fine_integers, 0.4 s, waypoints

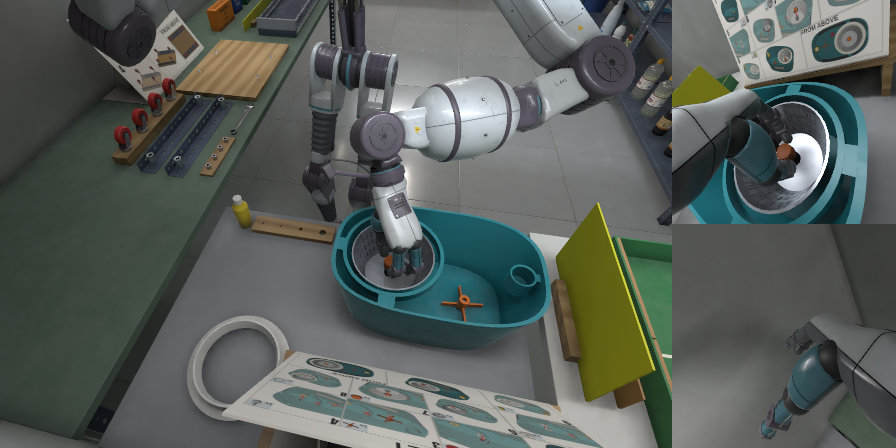R 726 -32 779, 68 60 -43, 70 -71 11, 119, tips 21 -14 152, 30 130 154, 6 130 155. L 567 326 139, 0 1 -100, -65 -76 -1, 27, tips 22 -34 153, 34 -82 154, 5 -81 154. Camera 973 385 749, -57 -26 -78, -38 92 -2
72644,-3193,77903,-22073,-9936,-14575,11900,2131,-1357,15191,2994,12958,15361,575,13026,15452,56738,32578,13928,-29396,10781,112,2687,2176,-3388,15314,3448,-8170,15398,489,-8060,15442

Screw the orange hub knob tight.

72655,-3207,77882,-22074,-9935,-14573,11900,2125,-1353,15192,2996,12954,15362,572,13023,15453,56754,32575,13932,-29394,10787,111,180,2822,-4538,15218,2596,-7709,15406,438,-6853,15359
